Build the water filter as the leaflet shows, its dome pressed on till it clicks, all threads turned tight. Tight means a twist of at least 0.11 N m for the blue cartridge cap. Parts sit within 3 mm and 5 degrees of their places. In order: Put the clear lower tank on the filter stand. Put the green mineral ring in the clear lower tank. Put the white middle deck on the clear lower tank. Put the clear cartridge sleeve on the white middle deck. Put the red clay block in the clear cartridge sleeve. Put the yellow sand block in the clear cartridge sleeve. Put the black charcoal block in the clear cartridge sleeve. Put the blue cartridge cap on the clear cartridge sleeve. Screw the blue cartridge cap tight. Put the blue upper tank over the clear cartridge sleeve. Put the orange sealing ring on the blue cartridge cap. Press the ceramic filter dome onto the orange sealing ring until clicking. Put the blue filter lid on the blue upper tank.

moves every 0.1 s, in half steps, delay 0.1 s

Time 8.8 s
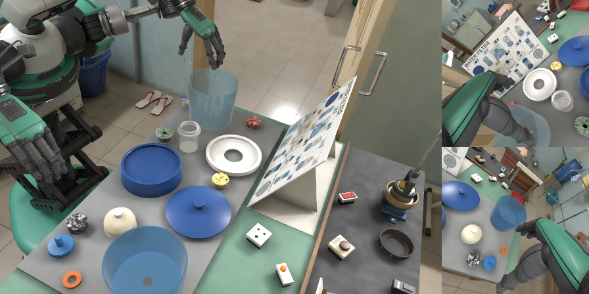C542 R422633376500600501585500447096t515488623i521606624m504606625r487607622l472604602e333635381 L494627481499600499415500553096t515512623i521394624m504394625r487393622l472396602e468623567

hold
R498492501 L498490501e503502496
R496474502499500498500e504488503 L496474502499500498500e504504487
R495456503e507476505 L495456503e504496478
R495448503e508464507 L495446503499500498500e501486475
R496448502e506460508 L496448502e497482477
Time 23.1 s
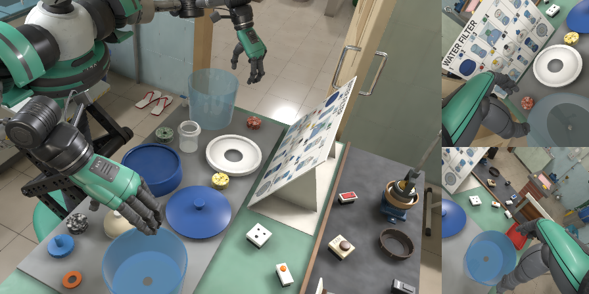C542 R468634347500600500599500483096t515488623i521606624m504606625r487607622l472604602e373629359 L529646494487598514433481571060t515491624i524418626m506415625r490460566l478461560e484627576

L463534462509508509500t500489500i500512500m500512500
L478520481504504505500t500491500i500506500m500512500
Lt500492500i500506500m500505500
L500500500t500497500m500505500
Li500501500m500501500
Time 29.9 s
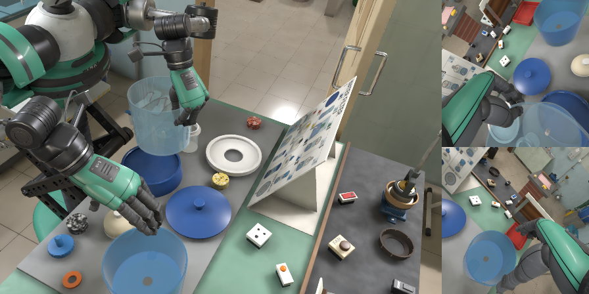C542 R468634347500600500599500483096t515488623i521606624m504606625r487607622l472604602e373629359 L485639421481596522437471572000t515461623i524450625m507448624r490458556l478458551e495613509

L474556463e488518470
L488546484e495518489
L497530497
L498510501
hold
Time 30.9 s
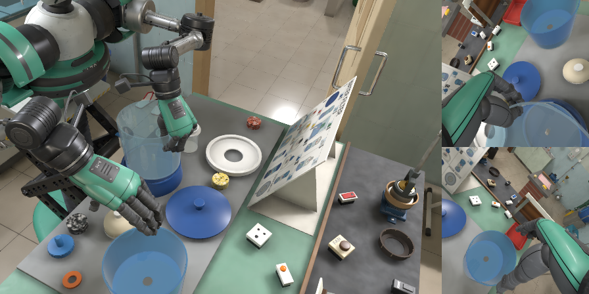C542 R468634347500600500599500483096t515488623i521606624m504606625r487607622l472604602e373629359 L481652414481596522437471572000t515461623i524450625m507448624r490458556l478458551e493618502

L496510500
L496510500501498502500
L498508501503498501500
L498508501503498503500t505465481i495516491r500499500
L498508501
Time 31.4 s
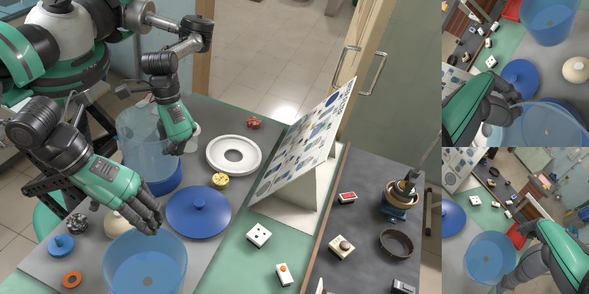C542 R468634347500600500599500483096t515488623i521606624m504606625r487607622l472604602e373629359 L480655414479595523436469570000t515461623i524450625m507448624r490458556l478458551e492620502

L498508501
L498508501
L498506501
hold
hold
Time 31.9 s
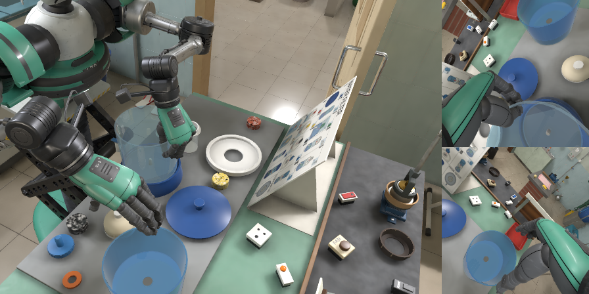C542 R468634347500600500599500483096t515488623i521606624m504606625r487607622l472604602e373629359 L480657414479595523436468570000t515461623i522449624m507449624r490457556l478458551e492621502

L500500500500498500500t503480492i498510496m498510495
Lt500498500i500501500m500501500
Lt500501500i500499500m501499500
Lt501501500i500498500m501498500
Lt501501499i500498500m500497500
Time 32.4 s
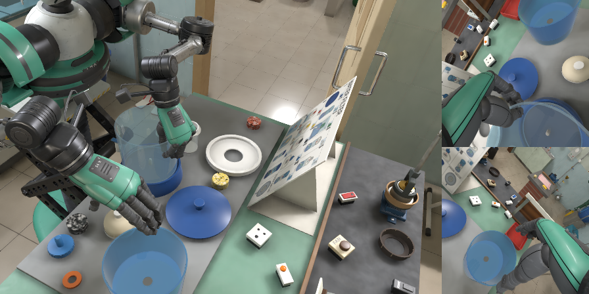C542 R468634347500600500599500483096t515488623i521606624m504606625r487607622l472604602e373629359 L480657414478595523435469570001t514464624i522448625m507448624r490457556l478458551e492621502

Lt500501499i500497500m500497500
Lt500506499i500492500m500492500r500502502l500501501
Lt500507500i501492500m500492500r500501504l501502505
Lt500504501i501493501m500494501r500503505l500501503
Lt500500501r500501506l501501505
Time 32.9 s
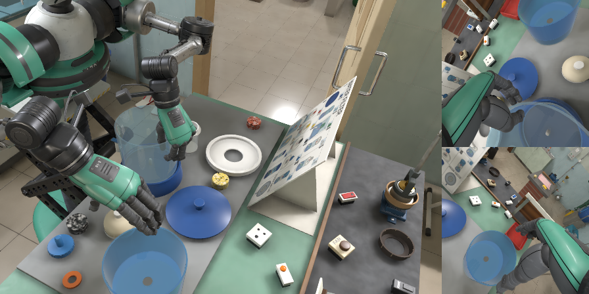C542 R468634347500600500599500483096t515488623i521606624m504606625r487607622l472604602e373629359 L480657413478595523435468570016t515470623i523440625m507439624r490459559l478460554e492621502

L500484500l501501504
L500454500i501499500r500499503
L499434503m499500500r500500502l500500502
L498432505l500500501
L493442523500508500500t500505500i500495500m500495500r500500501e506470513
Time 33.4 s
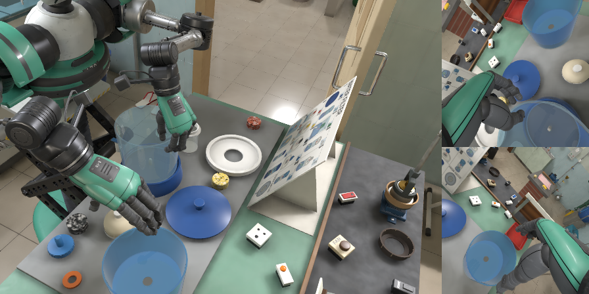C542 R468634347500600500599500483096t515488623i521606624m504606625r487607622l472604602e373629359 L480647414478595523436468570017t515469624i524437626m506437625r490460565l478461559e492617501

L484452556499522498500t500511500i500489500m500489500e519464551
L479464583497540497500t500516500i500485500m500484500e527476578
L475474593497556497500t500517500i500483500m500483500e526498589
L473488594497568499500t500513500i500487500m500487500
L474496587496572500500
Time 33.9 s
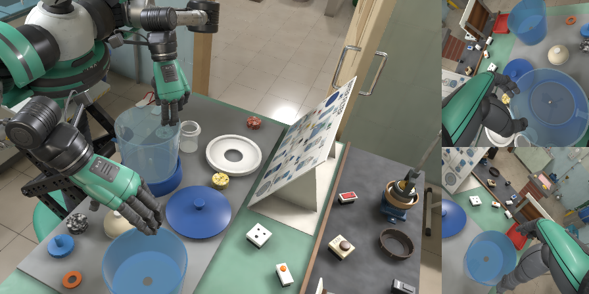C542 R468634347500600500599500483096t515488623i521606624m504606625r487607622l472604602e373629359 L475637432490596526462472588053t515487624i524419626m506419625r490460566l478461559e497611515

L477502583496574500500
L479504583496574502500
L480510584495574503500
L480514584495574503500
L482520581495574504500
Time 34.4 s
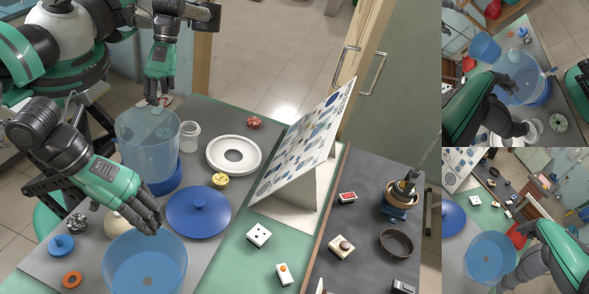C542 R468634347500600500599500483096t515488623i521606624m504606625r487607622l472604602e373629359 L470638454507598521527478594063t515492624i524414626m506414625r490460566l478461559e499621536

L487530577497574503500
L492540568497574503500
L497554554498574505500
L503570536499572507500
L509586516499570507500
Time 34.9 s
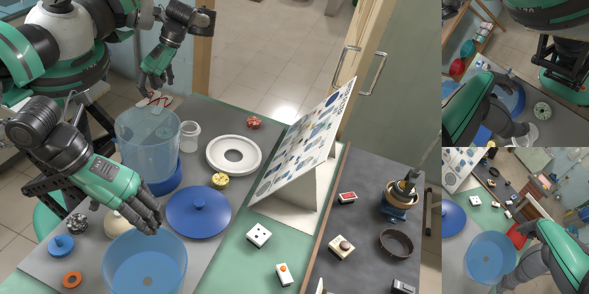C542 R468634347500600500599500483096t515488623i521606624m504606625r487607622l472604602e373629359 L468649472515598509581483556063t515492624i524414626m506414625r490460566l478461559e495632551

L512602501498560505500e490544493
L511618490499544503500e489544494
L508616490499526503500
L504594494500512500500
L501562497
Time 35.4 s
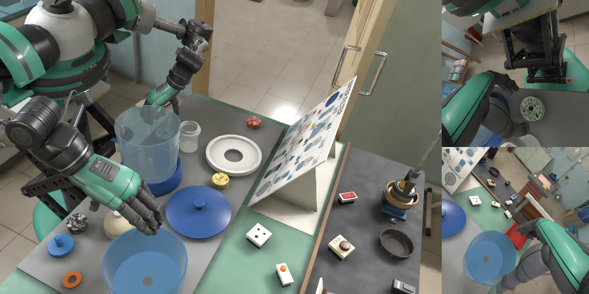C542 R468634347500600500599500483096t515488623i521606624m504606625r487607622l472604602e373629359 L471678471513599502597487519063t515492624i524414626m506414625r490460566l478461559e491644551

L500526500
L500506500
hold
hold
L501516502498500501500
L502532504t500498500i500502500m500502500
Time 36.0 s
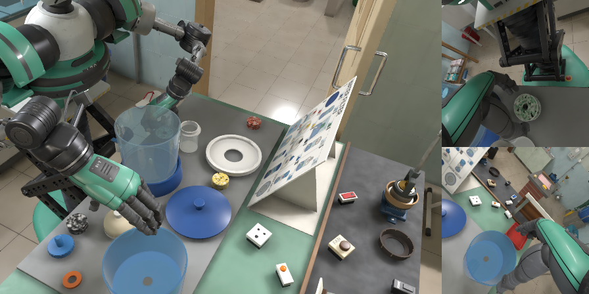C542 R468634347500600500599500483096t515488623i521606624m504606625r487607622l472604602e373629359 L471684470514599502597486518063t515492624i524414626m506414625r490460566l478461559e490647552

L502540504t501494500
L500536500t500499500i500501500
L498522501i500501500
hold
L500500500
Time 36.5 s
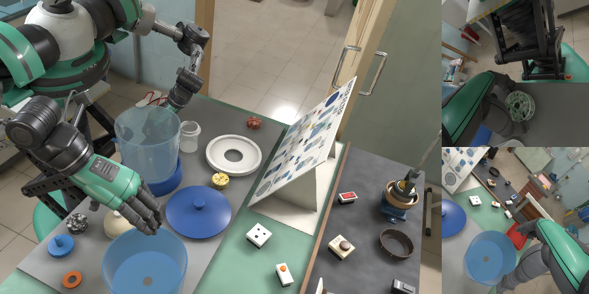C542 R468634347500600500599500483096t515488623i521606624m504606625r487607622l472604602e373629359 L471692471513599501597487518059t515490624i524416626m506416625r490460566l478461559e488650553

Lt500497500i500503500m500503500
Lt500495500i500505500m500505500
Lt500495500m500505500
Lt500501500i500505500m500505500
Lt500499500i500501500m500501500
Lt501490499i499504499m500503499r500500499l501500499
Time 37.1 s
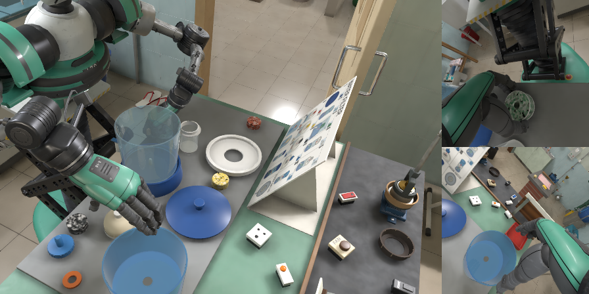C542 R468634347500600500599500483096t515488623i521606624m504606625r487607622l472604602e373629359 L471692471513599501597487518053t515488624i524420626m506421625r490460566l478461559e488650553

Lt501480497i499506499m500506498r500500497l501500497
Lt502476496i499510499m500509498
Lt501479497m500510498r500500497
Lt501478497i499512499m500512498r500500497l500500498
Lt501478496l500500498
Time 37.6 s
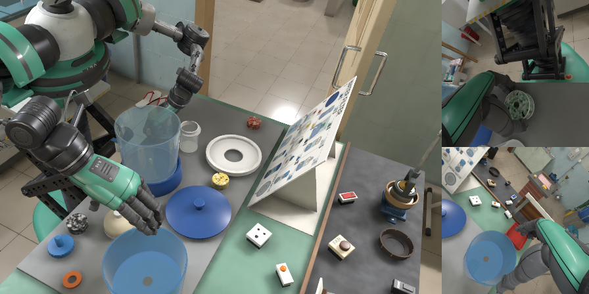C542 R468634347500600500599500483096t515488623i521606624m504606625r487607622l472604602e373629359 L471692471513599501597487518049t515485624i524421625m506421625r490460562l479461556e488650553

Lr500500497l500499498
hold
L500494500r500499497l500499498
L498468501
L497436503
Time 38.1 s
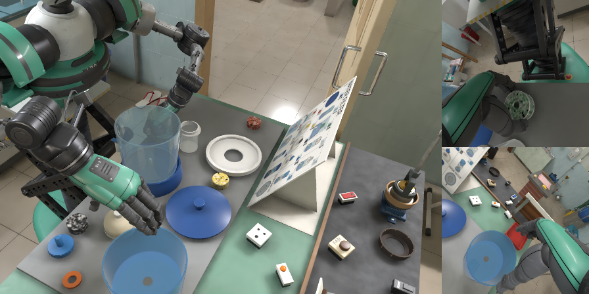C542 R468634347500600500599500483096t515488623i521606624m504606625r487607622l472604602e373629359 L471691471513599501597487518049t515485624i524421626m506421625r490459558l478459553e488650553

L492404512t502478496r500499498l500499498
L484384518500496500500e517456503
L477378517501482502500e518450505
L474378510503470501500r499498499
L475386489503458501500
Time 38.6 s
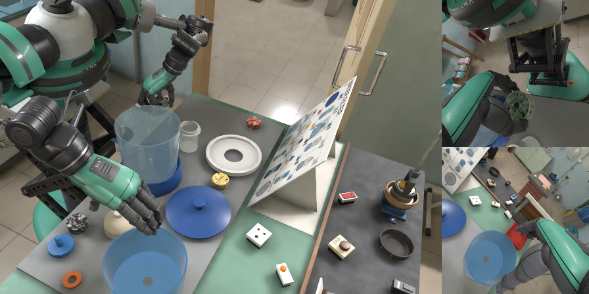C542 R468634347500600500599500483096t515488623i521606624m504606625r487607622l472604602e373629359 L467663474513599502596487526049t515485624i524421626m506421625r490458556l478458551e492641554

L477398464501450502500
L485416434501446502500
L494434410500446500500
L501456394500446500500e516456420
L509476386500448500500e509460419
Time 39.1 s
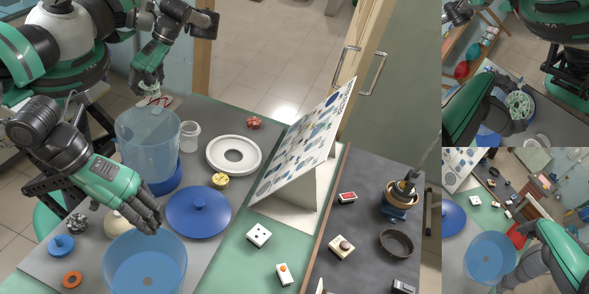C542 R468634347500600500599500483096t515488623i521606624m504606625r487607622l472604602e373629359 L463639459510599509573487567049t515485624i524421626m506421625r490457556l478458551e498629541

L515494381500458500500e502472413
L517508384498468501500e495484418
L516522411497482499500
L513536443
L508558474
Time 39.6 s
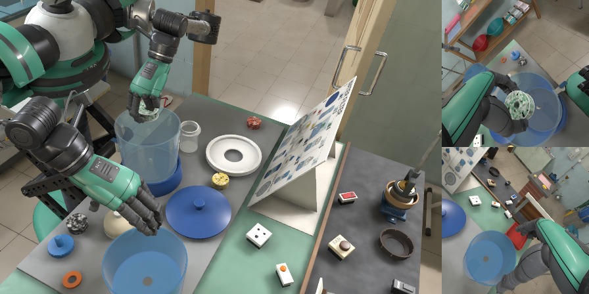C542 R468634347500600500599500483096t515488623i521606624m504606625r487607622l472604602e373629359 L466640431506599512551486585049t515485624i524421626m506421625r490457556l478458551e498622520

L504580494
L501602502
L500614500
L498600501e494544520
L499574503e496528515
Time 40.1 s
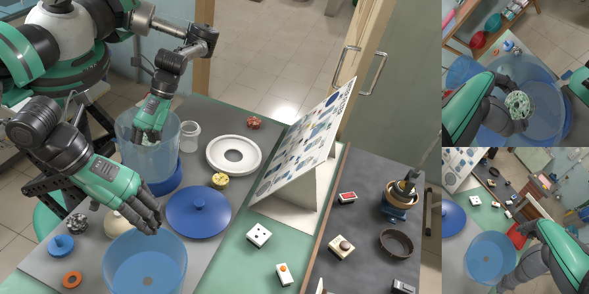C542 R468634347500600500599500483096t515488623i521606624m504606625r487607622l472604602e373629359 L467665429506599512551486585049t515485624i524421626m506421625r490457556l478458551e496634521

L498538501
L500512500
hold
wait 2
L499502503497500499500
L499508503
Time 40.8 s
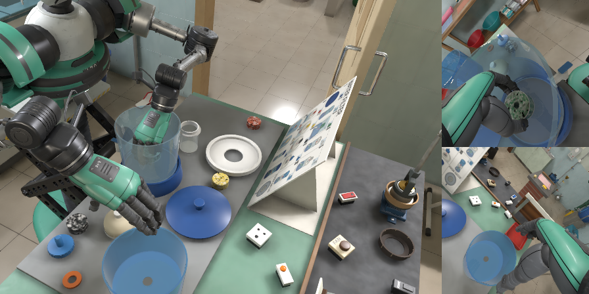C542 R468634347500600500599500483096t515488623i521606624m504606625r487607622l472604602e373629359 L467673429507599512551487585049t515485624i524421626m506421625r490457556l478458551e496638523

L497510503497500497500
L497510503
L499510503
L500510500499500498500
L500510500
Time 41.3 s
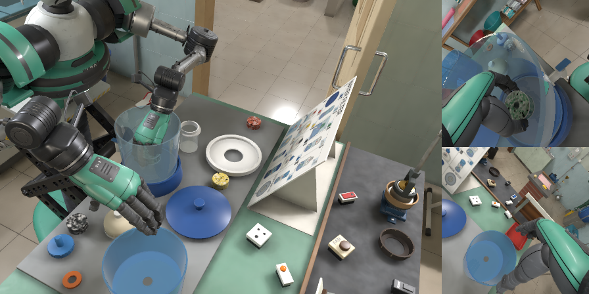C542 R468634347500600500599500483096t515488623i521606624m504606625r487607622l472604602e373629359 L467676430508599509550488586049t515485624i524421626m506421625r490457556l478458551e495639525

L498510501
L498510501
L500510500
L500510500
L500510500
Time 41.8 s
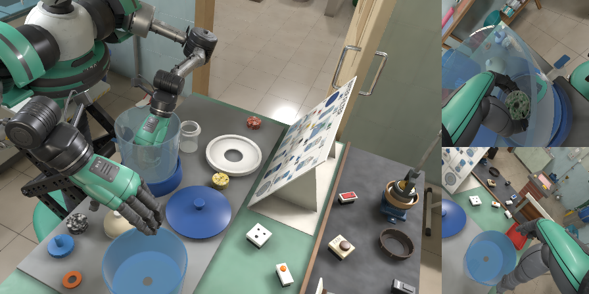C542 R468634347500600500599500483096t515488623i521606624m504606625r487607622l472604602e373629359 L467679430509599509550488586049t515485624i524421626m506421625r490457556l478458551e495641525

L500510500
L500510500
hold
hold
L500502500t501482498i499509499m500509498
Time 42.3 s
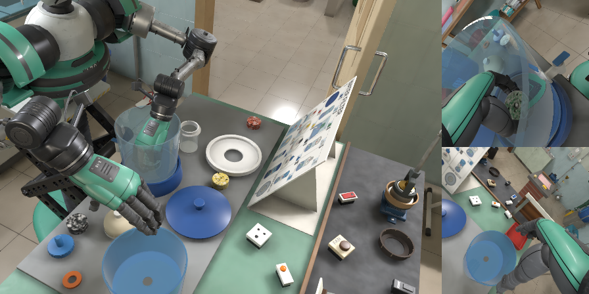C542 R468634347500600500599500483096t515488623i521606624m504606625r487607622l472604602e373629359 L467681429509599509550488586049t515485624i524421626m506422625r490457556l478458551e495642526

Lt500493499i500504499m500504499
Lt500501500i500499500m500499500
Lt500501500
Lt500501500i500498500m500498500
Lt500501500i500497500m500498500
Lt500504500i500494500m500495500r500501501l500500501
Lm500496500r500502504l500502504
Lt500502500i499494500r500501503l500501503
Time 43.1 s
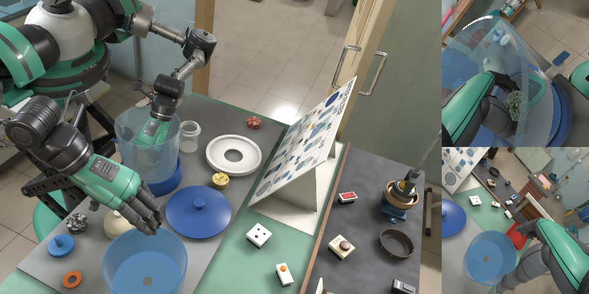C542 R468634347500600500599500483096t515488623i521606624m504606625r487607622l472604602e373629359 L467681429509599509550488586058t515490624i524418625m507417625r490457556l478458551e495642526

Li499495500r500501506l501502505
L500498500i500495500l501500503
L501470502i500496500l500500503
L500434500r500500502l500500502
L500398500i500502500r500500502
